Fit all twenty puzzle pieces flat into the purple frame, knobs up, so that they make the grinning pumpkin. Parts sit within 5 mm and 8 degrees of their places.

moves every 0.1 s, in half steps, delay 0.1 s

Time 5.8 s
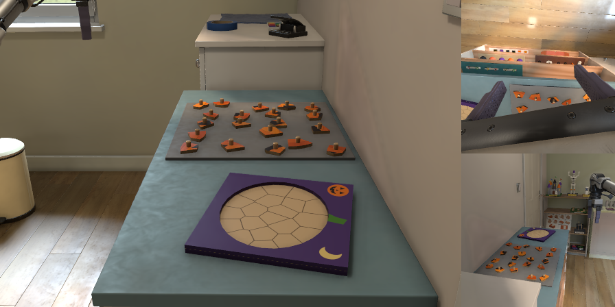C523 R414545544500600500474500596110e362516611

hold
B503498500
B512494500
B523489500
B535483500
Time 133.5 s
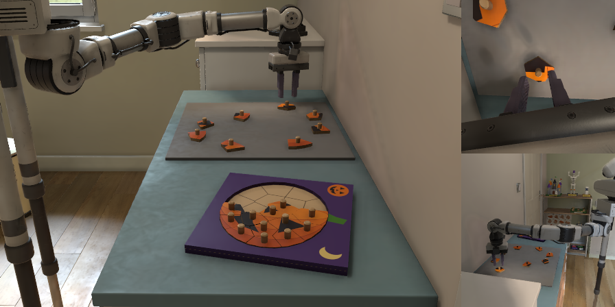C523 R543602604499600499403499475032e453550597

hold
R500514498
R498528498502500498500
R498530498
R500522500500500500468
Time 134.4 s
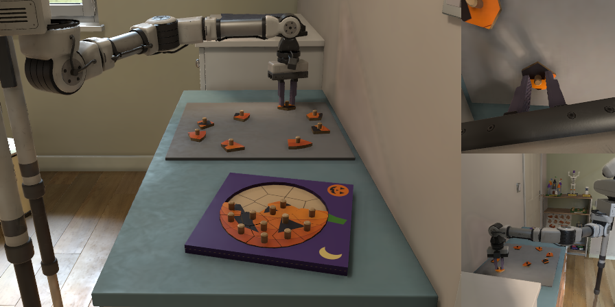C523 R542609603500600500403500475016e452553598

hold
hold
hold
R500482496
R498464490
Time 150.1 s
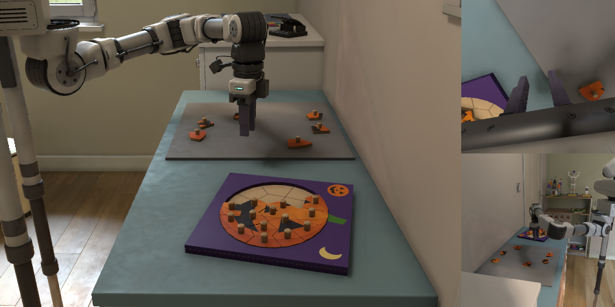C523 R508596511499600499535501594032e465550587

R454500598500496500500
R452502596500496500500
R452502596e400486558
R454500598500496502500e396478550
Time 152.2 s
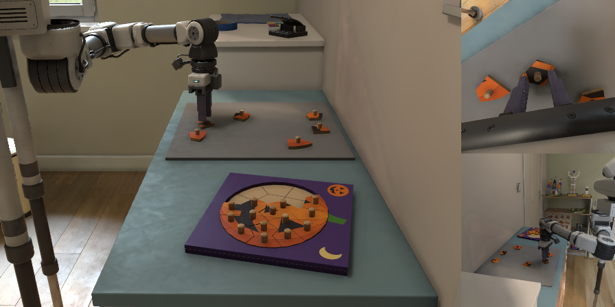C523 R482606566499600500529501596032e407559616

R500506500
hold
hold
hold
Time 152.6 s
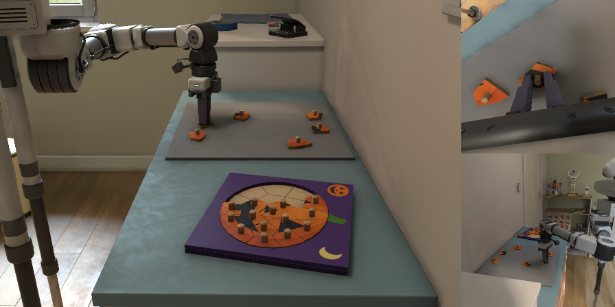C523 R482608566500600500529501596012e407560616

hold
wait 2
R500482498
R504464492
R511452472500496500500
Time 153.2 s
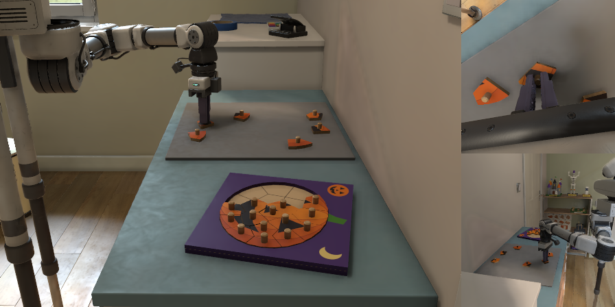C523 R482607566500600500529501596010e407559616

R522452449500494500500
R531458427500492500500
R538470410500488500500
R542482400500488500500
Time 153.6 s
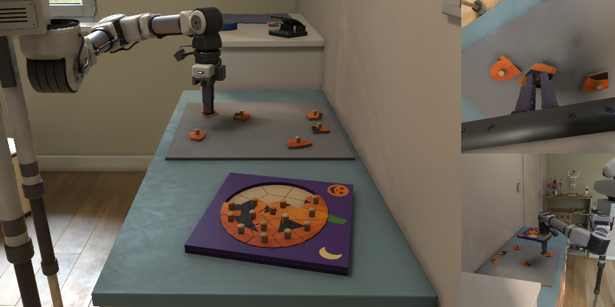C523 R486597556500600500525500597010e418553614

R542492398500488500500
R542498398500488500500
R544500398498486498500
R544500398498486498500
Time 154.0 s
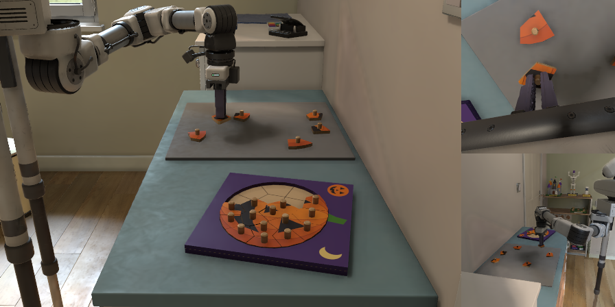C523 R495595535499600500516500599010e440547605

R542500398500488500500
R542500398500488500500
R542500398500488498500
R544500398498488498500
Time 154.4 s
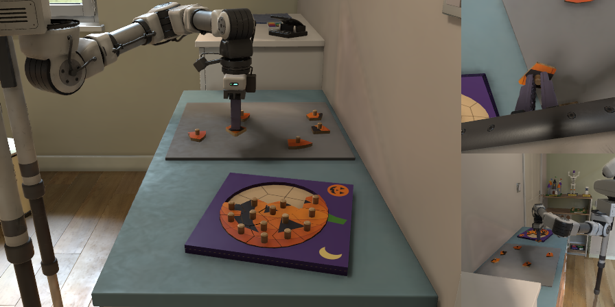C523 R504595513499600500507500600010e459543590

R544500398498488498500
R544500398500488498500
R542498398500488498500
R542498398500488500500
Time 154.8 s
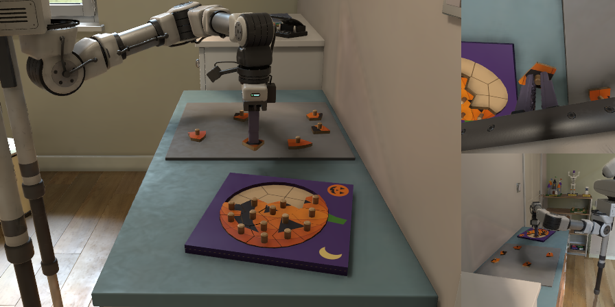C523 R513595491499600500498500600010e474542572

R544502398498486500500
R544508398498486498500
R542512400500488498500
R536522412500490498500
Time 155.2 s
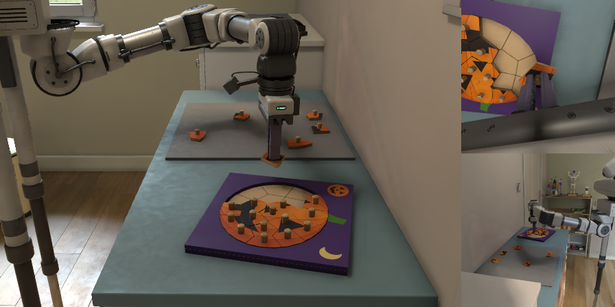C523 R522595469499600500488500599010e484542551

R531530427498492498500
R524534451498494498500
R515532469500496500500
R507526486
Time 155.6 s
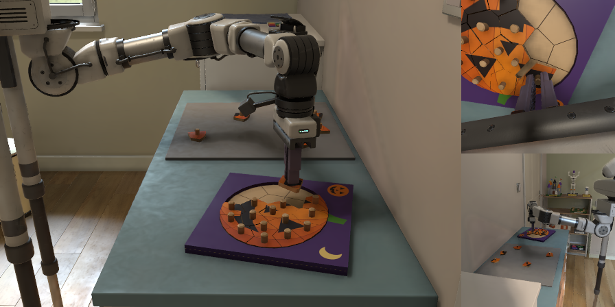C523 R528601453499600500481500598010e488545534

R502518494
hold
R500502502
hold
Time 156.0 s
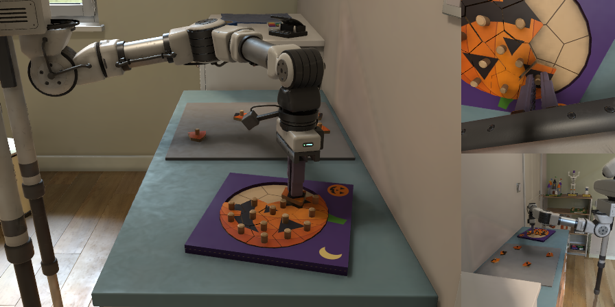C523 R529605451499600500481500598010e488548531

hold
hold
R498504500
R498508500
R500512500
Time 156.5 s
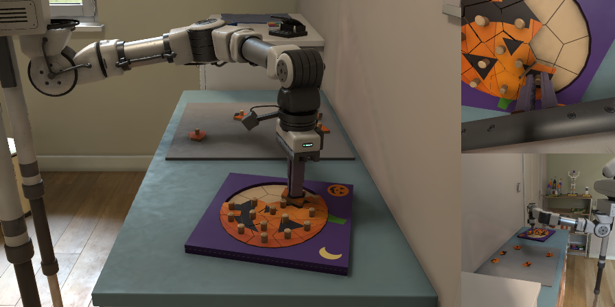C523 R529606451499600500481500598010e488548532

R500512500
R500510498
R500508498498500498500
R502506498
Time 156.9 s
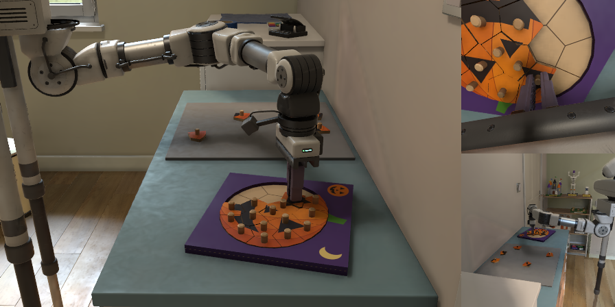C523 R529608451499600500481500598010e488549532

R502502500500500500500
hold
hold
R500500500500500500512
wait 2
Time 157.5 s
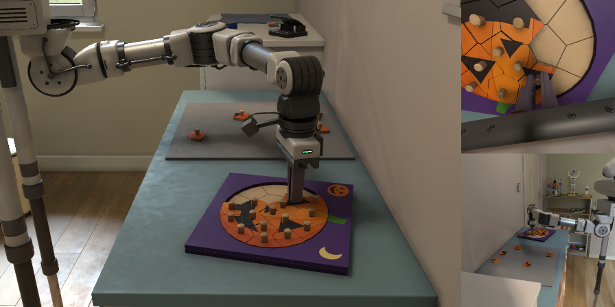C523 R529608451500600499481501598010e488549532

hold
hold
hold
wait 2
R500484502
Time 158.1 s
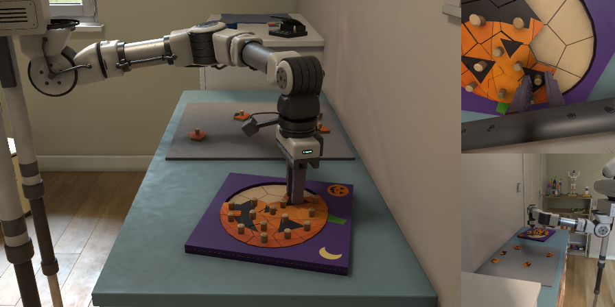C523 R529608451500600499481501598022e488549532

R502466508
R507454528
R514456551500502500510
R521462575500504500500
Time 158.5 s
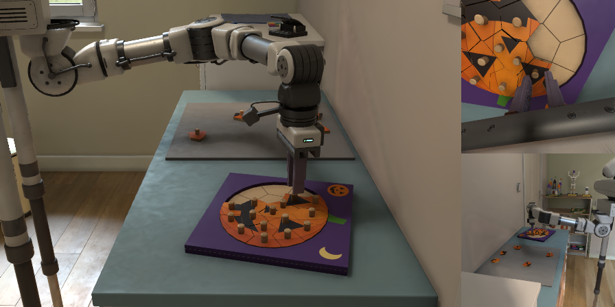C523 R530603453500600499481501598022e488546534

R526472591500506500500
R528484599500506500500
R528492601500506500500
R528498601500508500500
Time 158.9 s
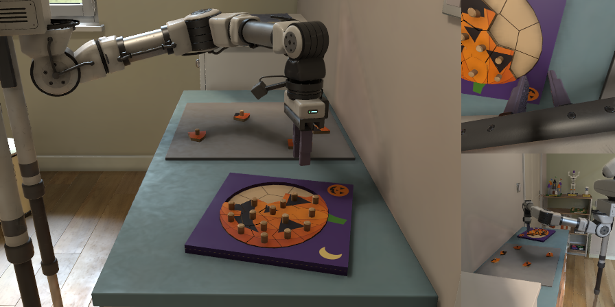C523 R535596471500600499484501599032e485543547

R528500601502508500500
R528500601502506502500
R528500601500506502500
R530500601500506500500
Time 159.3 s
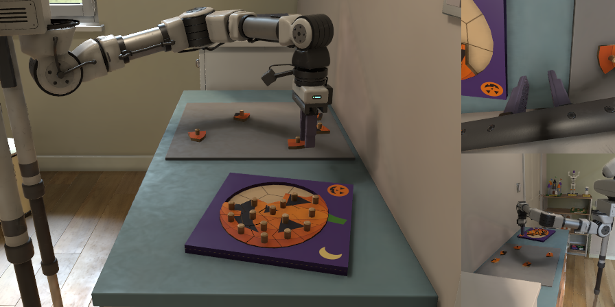C523 R541596493500600499490501599032e481544560

R530500601502506500500
R528500601502506500500
R528500601500506500500
R528500603500506500500
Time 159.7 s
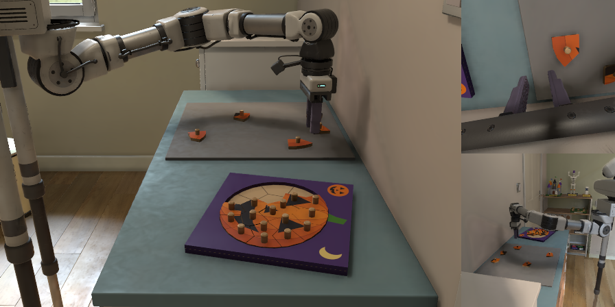C523 R547596514499600499494501600032e476545569

R530502601500506500500
R530506599500506500500
R528512599502506500500
R524518587
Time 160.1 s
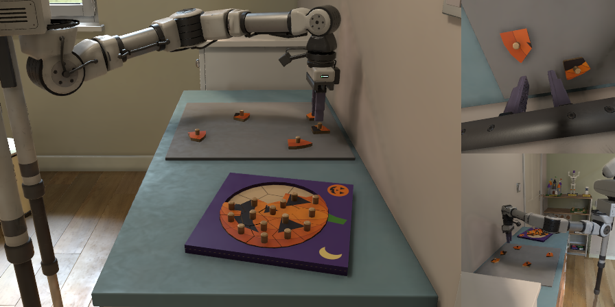C523 R554596536499600499499501600032e473546575

R519522569
R514524543
R507520524
R502512508
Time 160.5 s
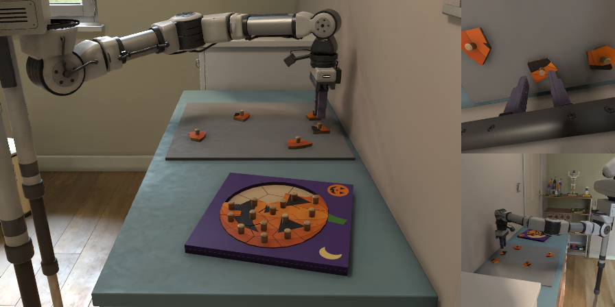C523 R558601551499600499500501600032e472549577

hold
hold
hold
R502514498
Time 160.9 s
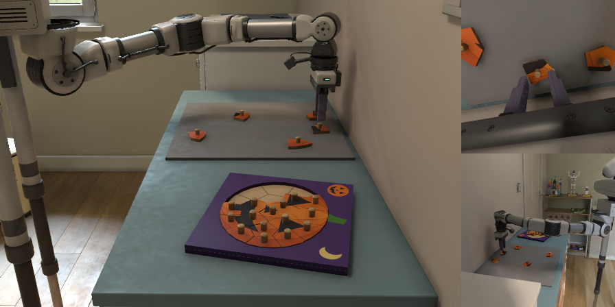C523 R558602552499600500501500600032e472550578

R502528498
R500532498
R500524500498502498500
R500512500
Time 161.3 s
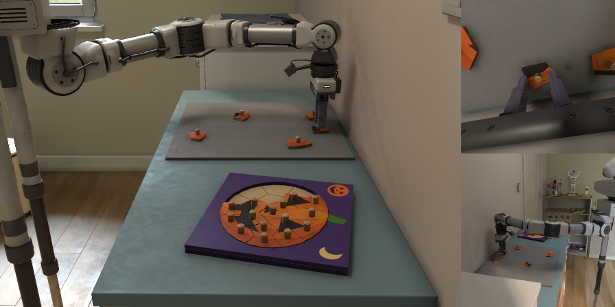C523 R558608552499600500501500600032e472552578

R500502500500500500500
hold
R500500500500500500468
hold
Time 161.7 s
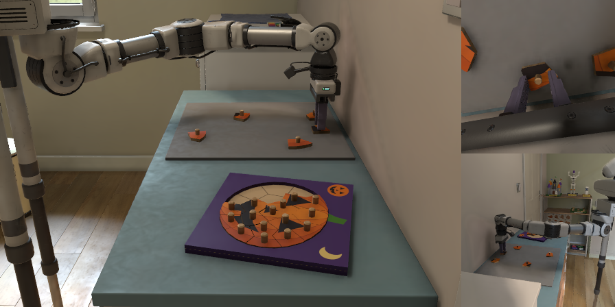C523 R558608552500600499501501600032e472553578

R500502500
hold
hold
hold
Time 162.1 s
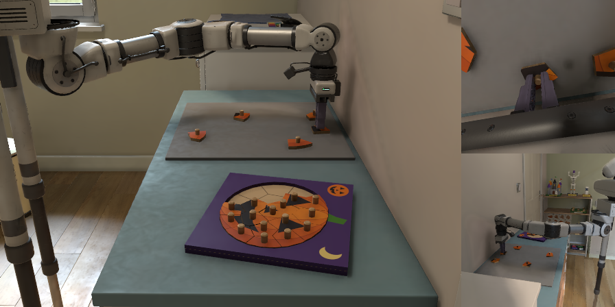C523 R558609552500600499501501600010e472553578

hold
hold
R498482498
R496464492500498500500
R485450475500486500500
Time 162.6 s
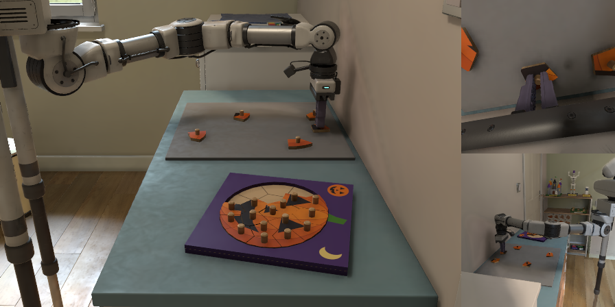C523 R558606551500600499501501600009e472552578

R474450453500472500500
R461458432500454500500
R453468416500440500500
R446482406500436500500
